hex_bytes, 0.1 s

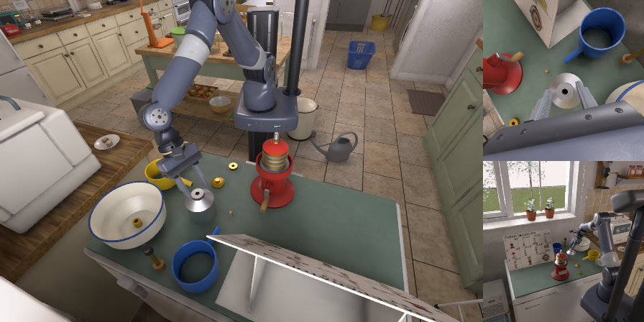R -156 499 413, 33 90 -29, -67 0 -75, 49. Base. Camera 645, -3 69 72, 100 5 0

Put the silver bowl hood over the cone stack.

7DD8058408008008008D2800800800
